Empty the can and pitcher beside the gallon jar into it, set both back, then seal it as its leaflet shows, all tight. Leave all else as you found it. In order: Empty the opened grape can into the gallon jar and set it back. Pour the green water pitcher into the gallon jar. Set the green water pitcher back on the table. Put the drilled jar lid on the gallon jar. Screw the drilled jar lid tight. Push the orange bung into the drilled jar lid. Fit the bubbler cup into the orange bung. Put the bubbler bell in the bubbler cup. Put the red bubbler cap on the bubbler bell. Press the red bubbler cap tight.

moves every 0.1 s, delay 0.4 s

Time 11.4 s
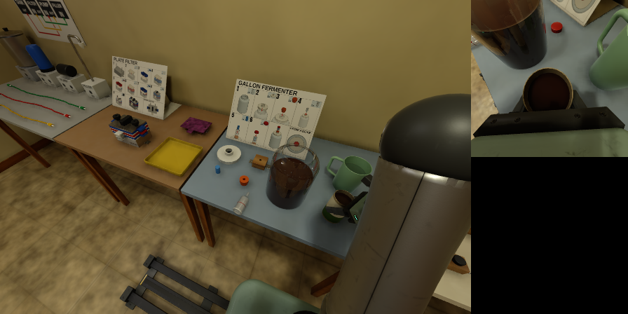C546 R586648333464577553582500557060e553533286

R496461504498494498500
R494456505498492497500
R494452506498490497500e493490468
R493451506497488497500
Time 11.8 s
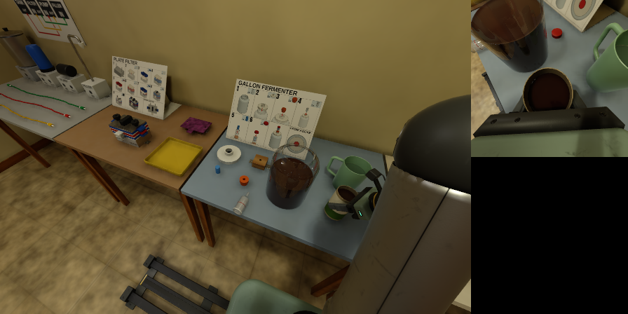C546 R586640333463577552582500558060e551529280

R491452507496488496500
R490451507497488496500
R487452507497488496500
R483455509497488497500
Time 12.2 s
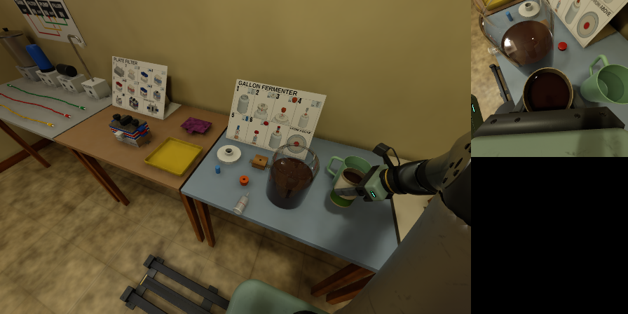C546 R583620336461581543573499568059e548523264

R479459510497489497500
R475467513498490497500
R472475514498491498500
R474485514498494498500
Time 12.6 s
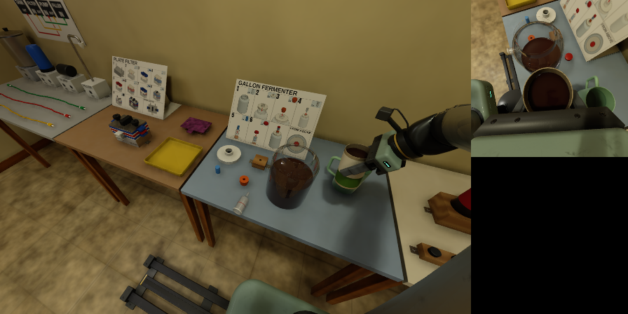C546 R578599339459586531559499581059e548521254

R479491512499496499500
R486495507500497500500
R492497505500498500500
R497498502
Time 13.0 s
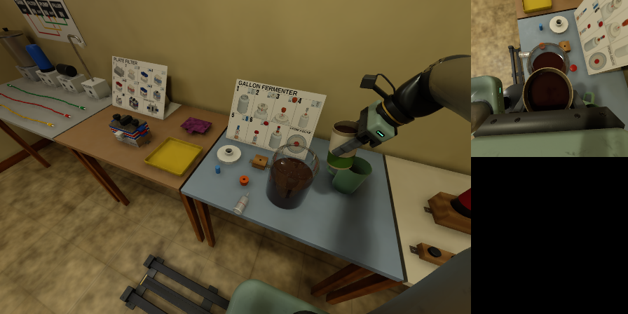C546 R567586344459589522547500588059e546521254

R499499501
hold
hold
hold
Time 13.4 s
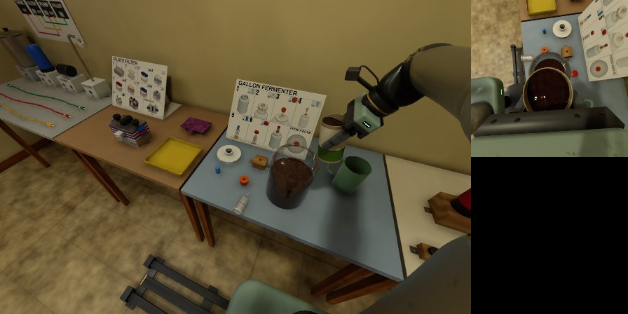C546 R561584348459589520543500590059e545522256

hold
R501499499
hold
hold
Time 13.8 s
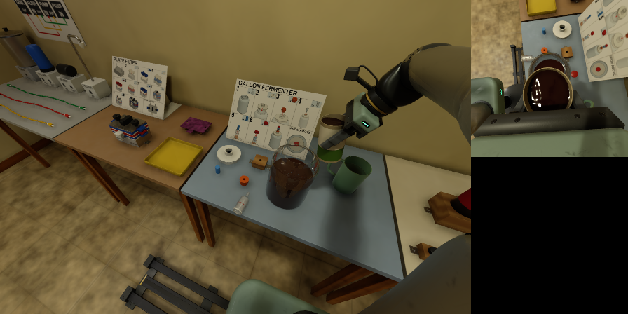C546 R561584348459589520543500590059e545522256

R501499500
hold
hold
R501499499499500498500
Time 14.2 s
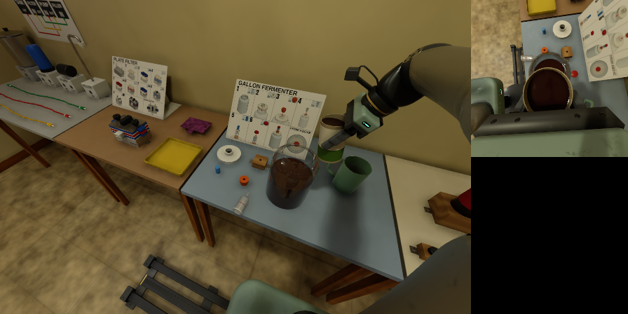C546 R561584348459589520543500590059e545522256

R502500499498500495500
R503503499496500492500
R504506498495500490500
R504507498494499489500
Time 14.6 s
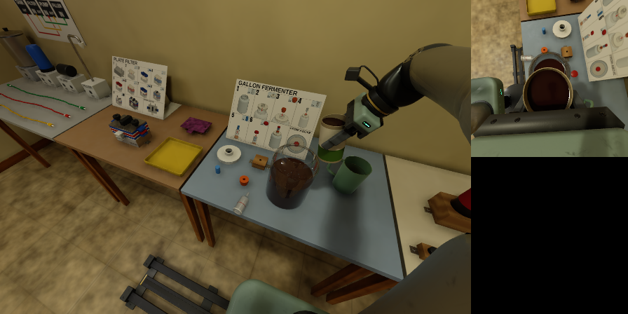C546 R562584348459589519544500590059e545522256

R504507497494499488500
R505509498494500488500
R505509497494500488500
R505509498494500488500
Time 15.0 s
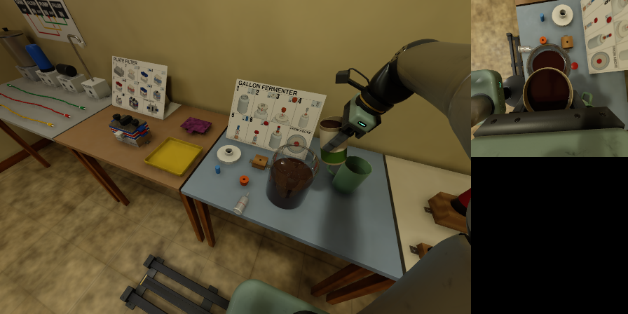C546 R563587347471595513543500590059e544522256

R504509497494500488500
R504508498495500489500
R504506498495500490500e490502507
R503505498495500490500
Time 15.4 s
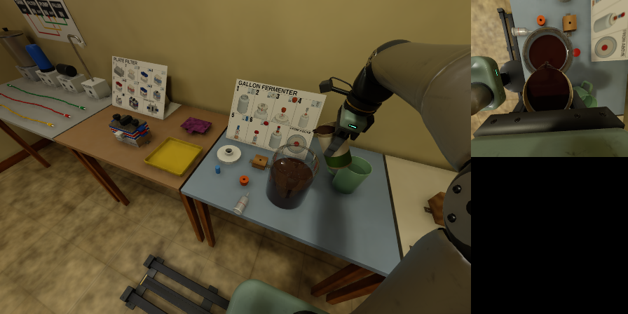C546 R565591346489599504543501590059e542522258

R502505499495500490500
R503503498495500490500
R502502499495500490500
R502502499496500491500
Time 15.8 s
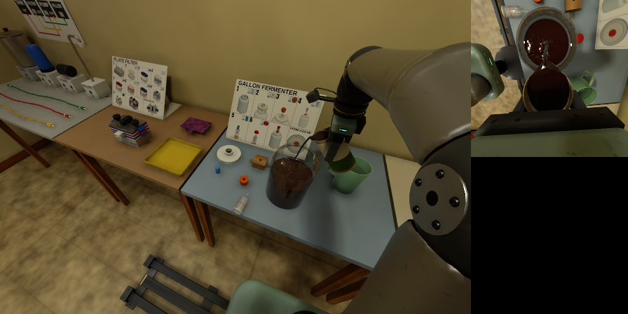C546 R567595345506600496543501590059e539523261

R502502499496500491500
R502501499496500491500
R501500499496500491500
R501499499495500491500
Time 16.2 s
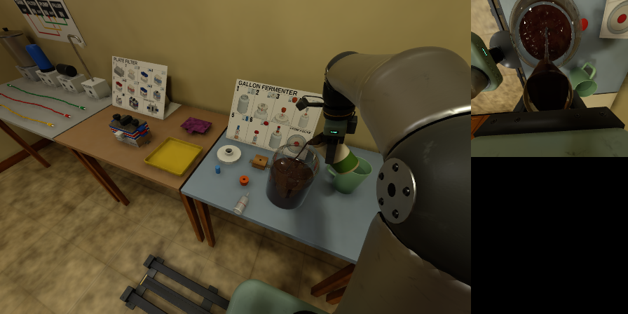C546 R568597344521597489543501590059e535524264

R501499499495500491500
R501499500496500490500
R501498499496500490500
R501498500495500491500
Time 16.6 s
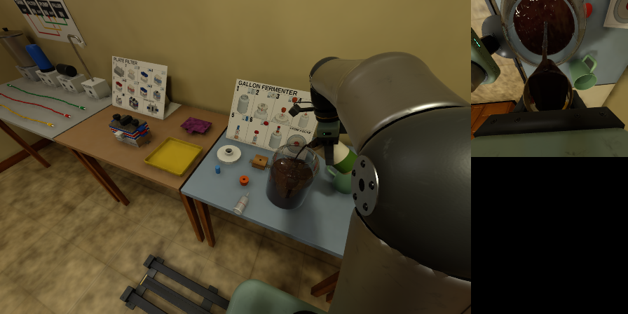C546 R569597344534592483544501590059e532525267

R501497500495500491500
R500497500495500491500
R500497499496500491500
R500497500496500491500
